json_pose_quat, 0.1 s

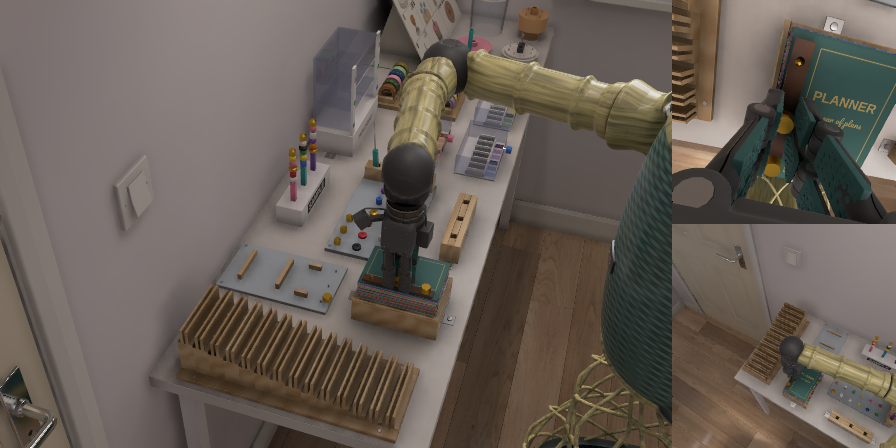R 546 28 121, 0 0 -100, -16 -99 0, 13. Base. Camera 425 1061 1091, 17 -75 -64, -97 -23 1
{"arm": {"position": [0.546, 0.028, 0.121], "rotation": [0.000, 0.997, -0.080, 0.000], "gripper": 0.013}, "base": [0.000, 0.000, 0.000]}

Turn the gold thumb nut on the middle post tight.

{"arm": {"position": [0.546, 0.029, 0.120], "rotation": [0.000, 0.953, -0.304, 0.000], "gripper": 0.000}}
